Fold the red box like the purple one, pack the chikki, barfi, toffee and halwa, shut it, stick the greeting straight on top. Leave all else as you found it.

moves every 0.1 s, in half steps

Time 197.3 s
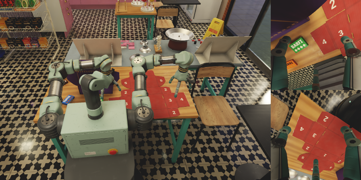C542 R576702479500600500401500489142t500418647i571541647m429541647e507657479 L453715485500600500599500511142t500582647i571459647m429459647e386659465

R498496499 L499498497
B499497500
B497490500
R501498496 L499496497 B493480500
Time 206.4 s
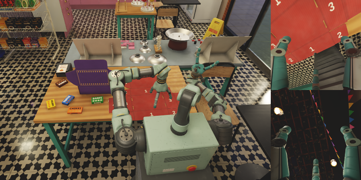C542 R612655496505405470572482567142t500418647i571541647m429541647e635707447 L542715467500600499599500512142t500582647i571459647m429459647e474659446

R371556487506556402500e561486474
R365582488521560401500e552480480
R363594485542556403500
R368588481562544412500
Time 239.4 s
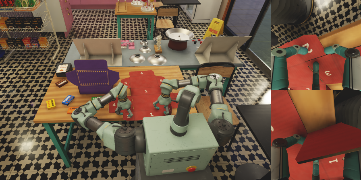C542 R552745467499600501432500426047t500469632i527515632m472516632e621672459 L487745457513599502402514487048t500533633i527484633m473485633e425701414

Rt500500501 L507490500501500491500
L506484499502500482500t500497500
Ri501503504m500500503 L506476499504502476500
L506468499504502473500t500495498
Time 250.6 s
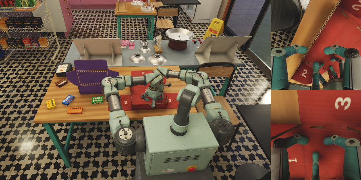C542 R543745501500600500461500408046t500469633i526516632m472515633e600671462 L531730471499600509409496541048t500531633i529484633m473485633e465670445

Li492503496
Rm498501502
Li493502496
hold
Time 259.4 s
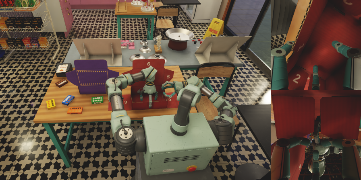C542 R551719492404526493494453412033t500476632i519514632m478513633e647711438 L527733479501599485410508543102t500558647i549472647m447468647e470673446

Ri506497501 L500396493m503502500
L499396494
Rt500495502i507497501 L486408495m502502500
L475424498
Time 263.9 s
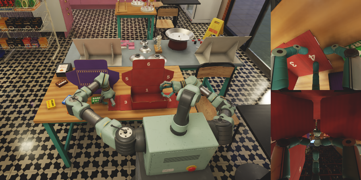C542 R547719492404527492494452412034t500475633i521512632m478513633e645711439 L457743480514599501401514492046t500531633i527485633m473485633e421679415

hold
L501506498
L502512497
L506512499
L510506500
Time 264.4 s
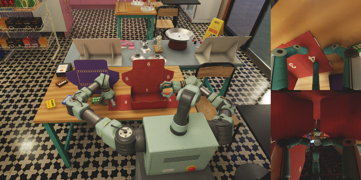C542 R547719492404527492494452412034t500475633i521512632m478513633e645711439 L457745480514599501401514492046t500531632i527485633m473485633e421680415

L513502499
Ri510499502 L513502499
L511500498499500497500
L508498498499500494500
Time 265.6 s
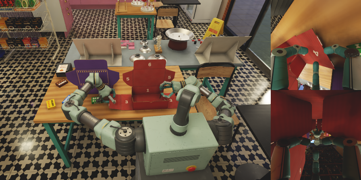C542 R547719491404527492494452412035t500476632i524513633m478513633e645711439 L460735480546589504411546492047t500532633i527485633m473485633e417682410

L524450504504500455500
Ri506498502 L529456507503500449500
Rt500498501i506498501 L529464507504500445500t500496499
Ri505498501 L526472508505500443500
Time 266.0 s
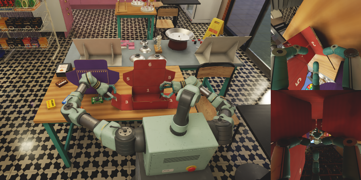C542 R547719491404527492494452412035t500476632i524513634m478513633e645711439 L465726482570571506429570494044t500528631i527485633m473485633e417685408

L515482506504500447500t500501501
Rt500497501i504498501 L507486504504500455500t500503501
L502492501503500471500t500503501
Ri504498500
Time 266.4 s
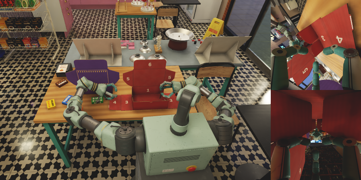C542 R547719491404527492494452412035t500476632i524513634m478513633e645711439 L467723483586550507450587495045t500529632i527485633m473485633e418692408

Rt500497501i503498500
Lt500501500
Ri503498500
Rt500496501 L501498498501500503500
R504514498i503498500 L495500497499500516500
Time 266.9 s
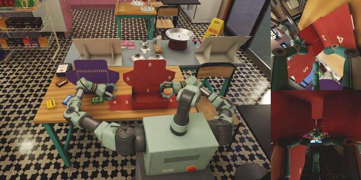C542 R547719491404527492494453412034t500476632i523512633m478513633e645711439 L467723483588547507453588496046t500531632i527485633m473485633e418692408

R508514498 L489504495498500535500
R513514499i502498500 L480510494496500555500
R514514500 L474514492494502569500
Ri503499501 L472516491494502576500
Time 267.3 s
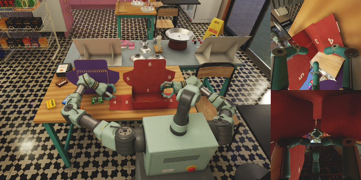C542 R548719491404527492494453412033t500476632i522512632m478513633e646711439 L463726482571571506430571494046t500531632i527485633m473485633e416685408

L474520492493502578500
L485544494496502574500
Rt500495502 L495568497496502570500
L505576496496500555500
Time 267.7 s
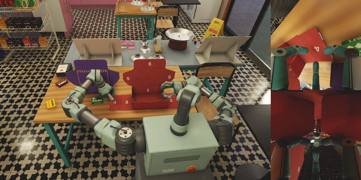C542 R549719491404527492494453412033t500476632i522512632m478513633e646711439 L458734480531595502405531494046t500531632i527485633m473485633e418678412

Ri503500501 L507562500497500539500
L507538500
hold
hold
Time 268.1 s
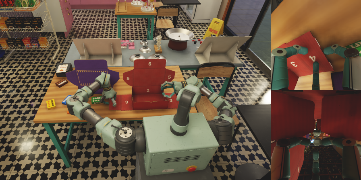C542 R549719491404527492494453412034t500476632i522513633m478513633e646711439 L459743480514599501401514493046t500531632i527485633m473485633e421679416

Rt500494502
hold
L500498500
L499506502
L499512502
Rt500494502 L503512502
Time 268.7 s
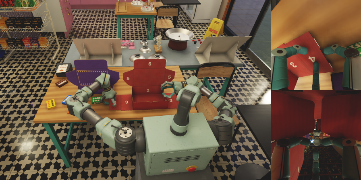C542 R549719491404527492494453412034t500475632i522513633m478513633e646711438 L459744480515599501401515493046t500531632i527485633m473485633e421680416

L509506501
L513502502
Rt500494502 L516502501t500500501
L514500500i500499500
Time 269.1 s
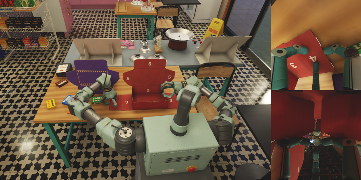C542 R549719491404527492494453412034t500475633i522513633m478513633e646711438 L460745481514599501401514493046t500531632i527485633m473485633e422680417

L513498499501500496500
L508494498501500488500
Ri503498500 L507490497501500481500
L504480498501500474500t500497500
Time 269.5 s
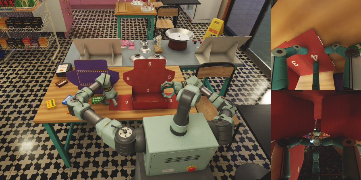C542 R549719491404527492494453412034t500475633i522513633m478513633e646711439 L461744481520598501402520493048t500534633i527484633m473485633e421681416

Rt500494502 L503468499502500465500
L504456501503500461500t500495499
L507450500503500461500t500495498
L514446500503500461500t500495498
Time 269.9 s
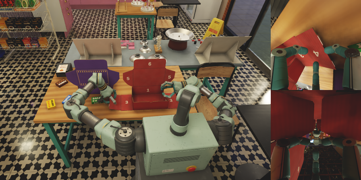C542 R549719491404527492494453412034t500475633i522512632m478513633e646711438 L461737481540591503409540493047t500533633i527484633m473485633e418682412

L521446502504500459500t500495498
L525450505503500453500
L529454507503502449500
Ri503499501 L528462509504502445500
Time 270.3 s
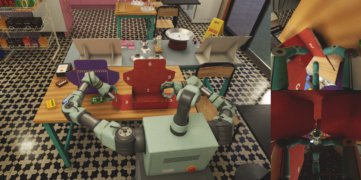C542 R549719491404527492494453412035t500474633i522512632m478513633e646711438 L464729481560580504420560494046t500530631i527484633m473485633e417684410

L524470507505502443500
L515480506503500446500t500500501
Rt500495501 L509486504503500453500
L506492502503500471500t500501501
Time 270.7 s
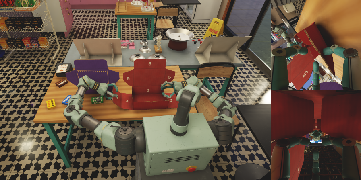C542 R549719491404527492494453412035t500474633i522512633m478513633e646711438 L468723483585552505448585496045t500529632i527484633m473485633e419691409

hold
hold
L503498499
Lt500501500
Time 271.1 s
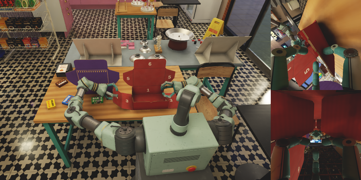C542 R549719491404527492494453412035t500474633i522513633m478513633e646711438 L469723483588547506453588497046t500530633i527484633m473485633e419693409

Rt500496502 L503496499499500497500
Ri503498501 L501490498501500484500
L498480499501500470500t500500501
Rt500496501 L503464502501500460500
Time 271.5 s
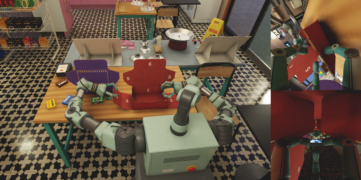C542 R549719491404527492494453412034t500475633i522513633m478513633e646711438 L468721483592539506461592498047t500532633i527484633m473485633e419694409

L514450505502500458500
L536436507503500463500
L559428509503500471500
Ri503498500 L584428508502500475500t500498500
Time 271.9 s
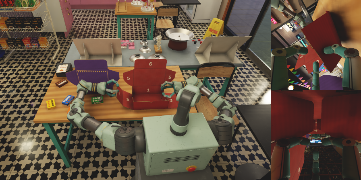C542 R549719491404527492494453412034t500475633i522513633m478513633e646711438 L474711484598517506483599499047t500532634i527484633m473485633e421698410

L601436508501500477500
L614454507502500479500
L614472507500500483500
L583504503499498487500
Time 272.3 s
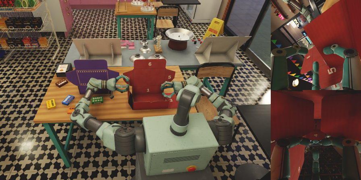C542 R549719491404527492494453412034t500475633i521512633m478513633e646711438 L493701486600504506496600500046t500530634i527484633m473485633e425702413

L542528502t500501500
L510546500501498498500
L496546499501500506500t500502501
L489546498500500514500
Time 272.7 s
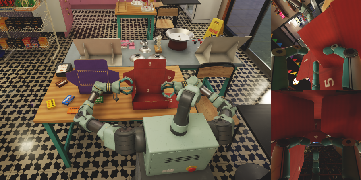C542 R549719491404527492494453412034t500475632i521512633m478513633e646711438 L498706486600501507499600500046t500530633i527484633m473485633e427707413

Ri504499501 L488542499498500521500
L493544500497500529500
L501548498497500539500
L513538499497500558500
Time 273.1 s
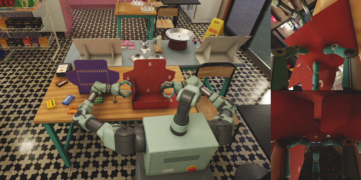C542 R549719491404527492494453412034t500475632i521512633m478513633e646711438 L496717486598519507481598498046t500531634i527484633m473485633e426704413

L522524500496502574500
Rt500495502 L528514502495500589500t500500499
L530518501494500598500i500501500e526396561
L532526500493500604500t500499498
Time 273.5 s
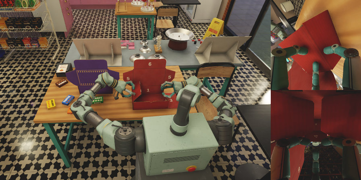C542 R549719491404527492494453412034t500475633i521512633m478513633e646711439 L498721486581558505442581496047t500531634i527484632m474484632e426688419

L530538501492500608500
L523548501493500604500
L516556501494500595500i501501501
L507560500497500573500m499500501
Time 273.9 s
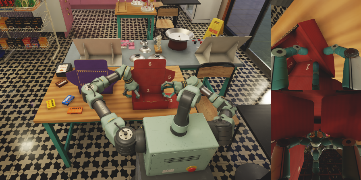C542 R549719491404526492494453412034t500475633i521512633m478513633e646711439 L502730487523597501403523494046t500531632i526484632m474484632e441671434

L503560499497500554500
L500558500497500539500i502501501m499501501
L501552498498500532500i502501501
L499534497498500521500
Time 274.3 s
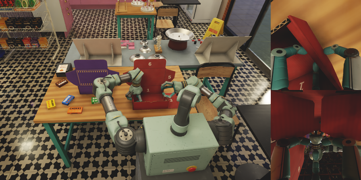C542 R549719491404526492494453412034t500475633i521512633m478513633e646711439 L502741487494600500400494493047t500531632i527484633m472484633e454669441

Lt500501501i500501500
L498504499501500503500t500498500i495503498m504502498
Ri505499501 L497502498t500495498i492505496m508505496
Lt500493497i489507495m510506495
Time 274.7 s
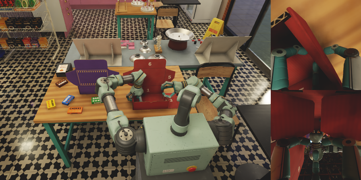C542 R549719491404526492494453412034t500475633i521512633m478513633e646711439 L502743487489599500401489493044t500531632i525484632m475484632e456669442

Lt500495498i493506497m507505497
Ri505499500 L498500499i496504499m503503499
R500512500t500491501i508501500m497502500 Lt500498500i501502501m499501501
R500494500t500487501i511503500m495503500 L496506502i502501501m497501501
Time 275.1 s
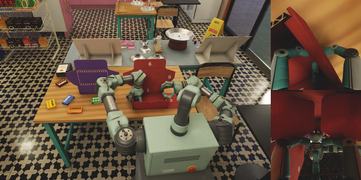C542 R549719491404526492494453412035t500474633i522512632m478513633e646711439 L501743487489599500401489493037t500530632i521486630m480486630e456669442

R503474499496502499500t500487502i512503501 L492514504t500499499i503501501m496500501
R524454500490508490500t500489502i509503501 L492522504m496500502
R550440500485516480500t500498500i504502500 L494524501t500499500i503501502m496500502
R589454500477530463500t500505499i496500500 L497518498t500499500
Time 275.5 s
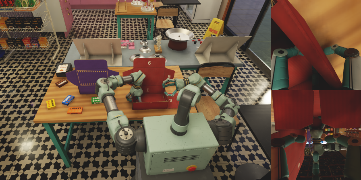C542 R554713492405532495487449415055t500461635i533516633m473515633e651705438 L501745488490599499401490493041t500531632i523486630m477485630e456670442

R616478499470540448500t500507498i494499500 L498512496500500500500i502500502
R634500502464546439500i495499500
R635508504462548435500t500503499
R615524505460548434500t500501500
